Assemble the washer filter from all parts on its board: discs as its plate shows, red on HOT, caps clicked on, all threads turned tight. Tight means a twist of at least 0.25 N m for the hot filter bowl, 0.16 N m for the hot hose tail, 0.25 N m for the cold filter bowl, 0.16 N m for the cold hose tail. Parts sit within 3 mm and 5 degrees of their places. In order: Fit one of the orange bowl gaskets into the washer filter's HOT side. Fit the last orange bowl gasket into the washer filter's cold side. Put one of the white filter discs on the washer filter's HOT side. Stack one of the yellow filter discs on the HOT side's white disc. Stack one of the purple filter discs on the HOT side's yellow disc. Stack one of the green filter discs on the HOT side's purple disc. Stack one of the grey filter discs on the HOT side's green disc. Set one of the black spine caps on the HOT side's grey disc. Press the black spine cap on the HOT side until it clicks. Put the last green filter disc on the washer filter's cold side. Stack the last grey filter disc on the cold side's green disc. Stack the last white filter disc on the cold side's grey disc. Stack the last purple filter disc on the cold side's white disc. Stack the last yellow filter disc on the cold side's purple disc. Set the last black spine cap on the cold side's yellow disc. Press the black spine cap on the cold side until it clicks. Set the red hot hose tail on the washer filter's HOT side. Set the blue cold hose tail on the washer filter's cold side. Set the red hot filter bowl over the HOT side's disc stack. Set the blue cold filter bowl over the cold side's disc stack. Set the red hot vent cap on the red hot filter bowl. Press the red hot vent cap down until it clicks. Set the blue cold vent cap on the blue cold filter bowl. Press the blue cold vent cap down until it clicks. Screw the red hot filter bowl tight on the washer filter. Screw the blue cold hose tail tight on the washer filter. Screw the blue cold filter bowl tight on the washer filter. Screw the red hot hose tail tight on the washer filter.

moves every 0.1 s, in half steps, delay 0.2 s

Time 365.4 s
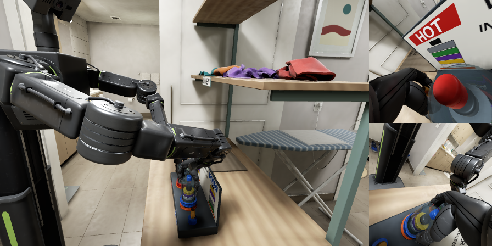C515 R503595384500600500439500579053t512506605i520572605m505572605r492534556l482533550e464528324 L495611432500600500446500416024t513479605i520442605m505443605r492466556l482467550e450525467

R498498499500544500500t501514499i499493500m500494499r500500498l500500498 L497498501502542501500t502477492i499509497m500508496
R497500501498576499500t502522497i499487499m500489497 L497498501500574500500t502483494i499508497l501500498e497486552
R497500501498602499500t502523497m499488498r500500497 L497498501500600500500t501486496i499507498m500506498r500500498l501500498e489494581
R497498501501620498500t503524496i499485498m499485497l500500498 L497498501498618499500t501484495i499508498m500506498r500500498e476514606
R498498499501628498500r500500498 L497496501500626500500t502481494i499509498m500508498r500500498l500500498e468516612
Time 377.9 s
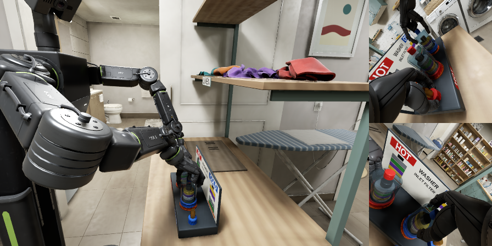C515 R503595384499600500597501524052t514507605i521571605m505572606r491536547l482535542e453529309 L495612432500600500442500581022t511479604i521445605m506443605r492464547l482465543e449510485

R496498499500378500500t500498500i500501500m500501500 L496498501500382500500t501501500i500497500m500497500e481570538
R499498497503384499500t500495500i500503500m501503500e521440507 L493498502500388500500t502502500i500495500m500495500e480586527
R503498499503390499500t499492500i500507500m501507500r500499503l500499501 L494500504502392501500t503507500i500491500m500492500r500500501l500500502
R504494499503396497500t499494500i499507500m501507500r501497504l500498504 L494500504502396501500r500502505l500502504
R504494499503392499500i499504500m500504500r500499506l501497504e526512534 L495500502500390500500t501504500r500501504l501503504
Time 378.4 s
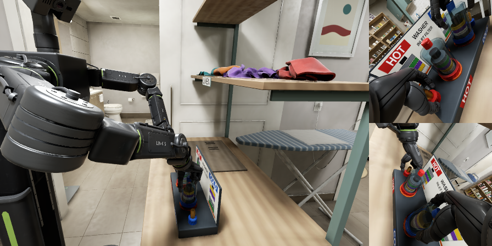C515 R502596383499600498551502586062t514502605i521577605m506578605r491535547l482535543e454519307 L496611432500600500402500518033t512484605i520439605m506438605r492464547l482465543e446522491

R501494503504376499500i499500500m500499500r500500503l501499505 L496500501500378500500r500502504l501502504e512546430
R498494506504362501500i500498500r500500503 L497500501500366500500i499499500r500501504l500500502e521528403
R495496507506354502500 L496502501502358501500l500500502e528500376
R495494507504376501500r500500502l500500502 L496500501503380499500r500499503e526480382
R496494505504418501500r500500502 L496496499503420497500r500500502
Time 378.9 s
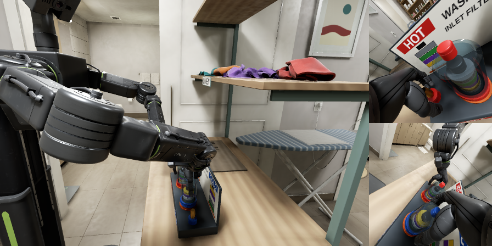C515 R503596383500600499461501592068t513499605i520580605m506580606r492533553l482533549e461523317 L495612432499600499427498432041t513488605i520434605m506434605r492467554l482467549e448529477

Lr500500501l500500501
hold
R495498502
hold
hold
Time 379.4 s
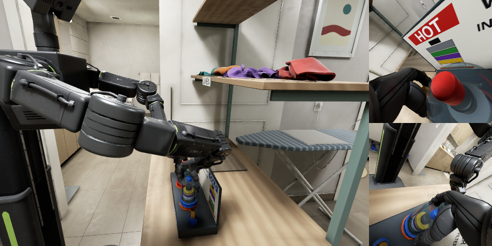C515 R503595383500600501439499579068t513499605i520580605m506580606r492533555l482533550e465525324 L495611432500600500446500416041t513488605i520434605m506434605r492466555l482467550e450526467

Ll501500500
L499500504
R497500501
hold
hold
hold
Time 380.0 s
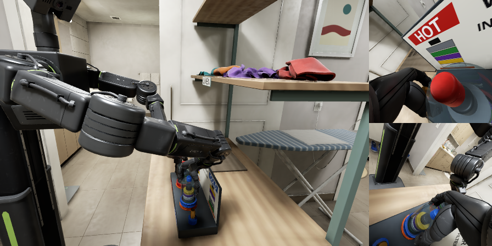C515 R503595383500600500439500579068t513499605i520580605m506580606r492533555l482533550e465525325 L495612432500600500446500416041t513488605i520434605m506434605r492466555l482467550e450526467

Rt500502500i500496500m500498500 Lt500497500i500502500m500503500
Rt500508500i500491500m500492500 Lt500491500i500508500m500508500
Rt500511500i500487500m500488500 Lt500488500i500512500m500512500
R497498503498504499500t499511500i500489500m500488500 L497498501500504500500t500488500i500511500m500511500
R497498501498528499500t500499500i500499500m499500500 L497498501500528500500t500497499i500501500m500502499
R498498499498560499500t500507500i499496500m499498499r500500499l500500499 L497500501500558500500t501490497i500502499m499504498r500500498l500500499
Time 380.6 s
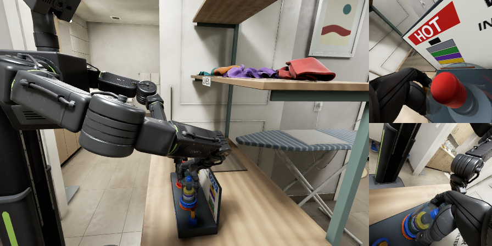C515 R503596384500600500439500579053t513506605i520572605m506572606r492533555l482533550e465525325 L495612432500600500446500416024t513479605i520442605m506443605r492466555l482467550e450526467

R498498499500592500500t501517498i499492499m499494498r500500498l500500498 L497500501500590500500t501481493i499507497m499507496l500500498
R498498499501612498500t502524497i498488499m500489498l501500498e459478429 L497500501499610502500t501477492i499510497m499510496r500500497e487492587
R499498502501622498500t502521497i498487499r500500498l501500498 L497498501499620502500l501500498e470518610
R500498500501626498500t503523496i498483498m500486497r500500498l501501498 L497498501500622500500i499510497m500511496r500500498l501500498e460532615
R498498499503618499500t502523496r500500498 L499496502499616497500r500500498
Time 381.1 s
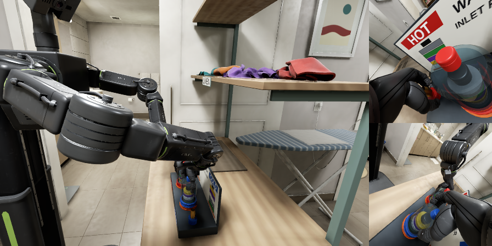C515 R503596383500600499483501598050t512509605i520572605m505572605r492533553l482533548e459522314 L495612432499600500413500450020t514477604i520444605m504444604r492466553l482467548e449524479

R496498501504606499500r500500498l500500498e483478475 L499496502499606497500r500500498l500500498
R495498502504600499500t500523496m500487498r500500498l500500498e475518474 L500498500499602497500
R496498501503606499500 L498498499498606499500r500500498l500500498
R498498499501614496500r500500498l500500498 L498498499498610499500e517428489
R501496498502606494500 L498496499498600499500
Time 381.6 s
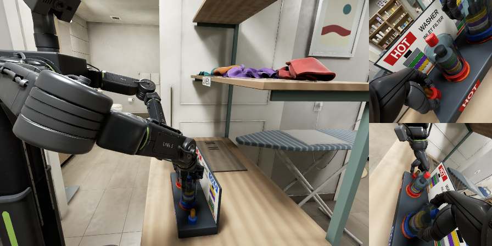C515 R502596384498600499556502583050t512509605i520571605m505571605r492533550l482534545e454520307 L495612433500600501403500524019t513477604i520444604m504445604r492467550l482467545e444523493

R501496498502588494500 L498496499500582500500t501478492m501509497r500499498l500499499
R501496498501572496500t505524496r500501499l500501499 L498496499500566500500
R499496497501562498500e509520516 L499496497500560500500e518470453
R498496499501548498500 L498496499500546500500
R498496499501530498500 L498496499501530503500
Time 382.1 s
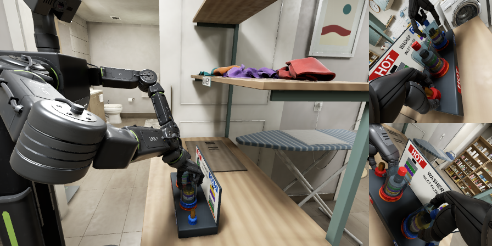C515 R503596384499600500594501534050t513508605i520570605m505571605r492534548l482534543e454528309 L495612433500600500434500575019t512477604i520445604m505445605r492466548l482466544e448511486

Rt501525496r499501499l500501499 Lt502477492i498508498r499499499l500499499
hold
L496498499
hold
Rt500518498i499490500m500492499r500501500 Lt501484495i499506498m499507497r500499500
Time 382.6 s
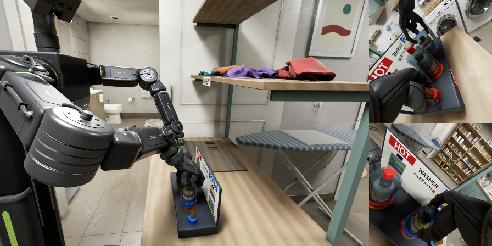C515 R503596384500600500599500517050t514508605i520570605m505570605r491535547l482535542e455529311 L495612433499600500448499586020t512477604i519445605m506445605r491465547l482465543e449510483

R498496499500498500500t500505500i500497500m500498500r500501500 L496498499500496500500t500495499i500502499m500502499r500499500
R498496499500484500500t500499500i500501500m500501500r500499500 L496498499500484500500t500501500i500499500m500499500r500501500
R497498501500444500500t500499500i500501500m500501500r500499500 L498498499499446497500t500501500i500499500m501499500r500501500
R496500501500406500500t500499500i500502500m500502500 L498498499499408497500t500501500i500498500m500498500
R496500501500384500500t499498500i500502500m500502500e495450479 L497498501501386498500t501501500i500497500m500497500e484544541
R496498501500382500500t499494500i500506500m500506500r500500501l500500501e510436495 L497498501500384500500t501505499i500493500m500493500r500500501l500500501e481572538
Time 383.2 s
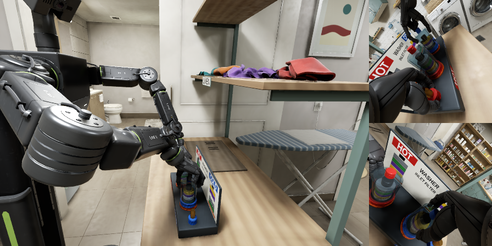C515 R503596384499600499592501539054t514506605i521573605m505573606r491535547l482535542e453527308 L496612432500600500431500572025t511481605i519443605m506443605r491465547l482465543e448511486

R498496499503388499500t499493500i499508500m500508500r500501504l501497502 L496498505502390501500t502508499i500492500m500492500r500501505l501502502e478586528
R502494501503398499500m501508499r500500504l500499504 L495500507500396500500t501507500i500494501r500500504l500502504
R506492500503404497500i499502500m500503500r500499503l501498505 L495500507500400500500t500503500m500496500r500500503l500501503
R504494501503400499500i500499500m500499500r500498503e522516529 L496500505500398500500r500499503l500500502e504550459
R499496504504382499500r500499503l500499503 L497500501500384500500t500499500i500499500l501500504e512542434
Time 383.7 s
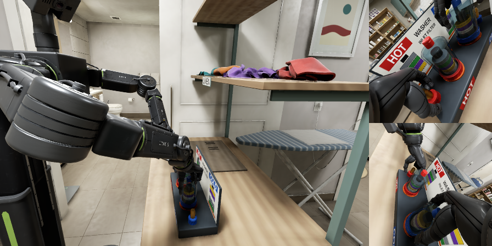C515 R502596383499600498546502589070t513499605i520581605m505582605r492535551l482534545e456517309 L496612432500600500401500512041t513488604i519435605m505435605r492466551l482467545e445525490

R496496505504366501500t500501500r500499502 L496500499502370501500r500500503e518534411
R495494507506356502500r500500502 L496500499502360501500e529504381
R495494507504368501500l501500501 L496498501503372499500l500500501e527478378
R496494505504410501500 L497496501503412499500r500501501
R494496504502452501500r500501501 L497494501e510480446
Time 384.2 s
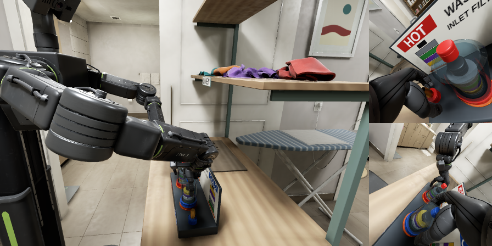C515 R503596383500600499465501594068t513499605i520580605m505580606r492533554l482533549e463524320 L495612432499600499424499435041t513488604i519434605m505434605r492466555l482467550e449529473

R495496502
hold
hold
hold
Ri500499500m500499500 Lt500498500i500502500m500501500
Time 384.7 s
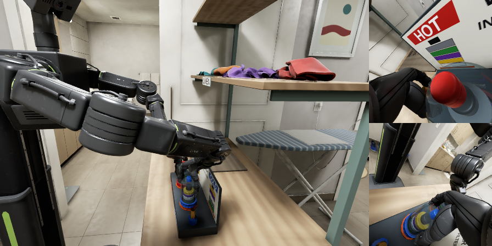C515 R503596384500600501439499579068t513499605i520580605m505580606r492534555l482533550e465524325 L495612432500600500446500416041t513488604i519434605m505434605r492467555l482467550e450526467

Rt499506500i500493500m500493500 L497498501501498498500t500493500i500507500m500507500
Rt499511500i500488500m500488500 Lt500488500i500512500m500512500
R497498501498504499500i500488500m500488500 L497498501500504500500t500489500i500512500m500512500
R497500501498528499500t500510500i500496500m500495500 L497498501500530500500t500491500i500506500m500505500
R498500499498558499500t501502500m500498499 L497500501500560500500t500501500i500502499m500501499e498488542
R498500499500592500500t501512499i499494499m500494498r500500498l500501499 L497500501500590500500t501493498i499505498m500504498r500500499l500500499e494488568
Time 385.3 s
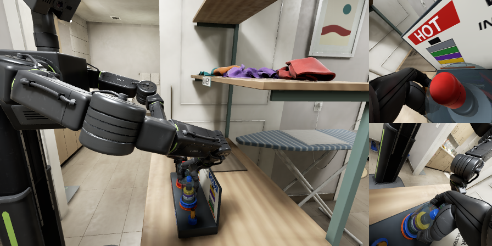C515 R503596384500600500439500580052t512506605i520571605m505571606r492534555l482533550e465524324 L495612432500600500446500416023t513479604i520443606m506443606r492467555l482467550e450526467

R498500499501612498500t502521497i499489499m500489497l500500498 L496500501500610500500t501484495i499509497m499509497r500500497l500500498e482504593
R498498499501624498500t502522497i498488499m500488498r500500498 L496498501499620502500t501478492i499511497m499511496l501500498e471518608
R498498499501626498500t502523496i498484499m499485498r500500498l501500498e473450450 L496498501498622499500l501500498
R497498501503616499500r500500498l501500498 L497498501498614499500t500479493i499513497m500512496r500500498l501499498
R496498501504604499500r500500498e489468482 L497498501498604499500r500500498
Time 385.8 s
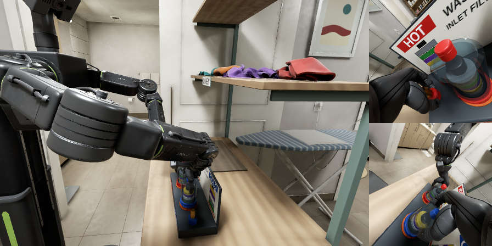C515 R503596383500600497509503600050t513509605i520572605m505572605r492534553l482533548e458519312 L495612432499600501404499474019t514476604i520445605m505444605r492467553l482467548e447526484

R493500502504596499500t500523496m500486497r500500498l500500498e480512478 L497498501500598500500i498512496r500500498l500500498e486476546
R494500500503604499500 L497498501500602500500t500479492r500500498l500500498e490472535
R498498499503614499500i499485498r500500498l500500498 L497498501498610499500
R500498500501606496500 L497498501498600499500r500500498l500500498
R501498498502590494500t505523496m500485497r500500498l500501498 L497496501498584499500
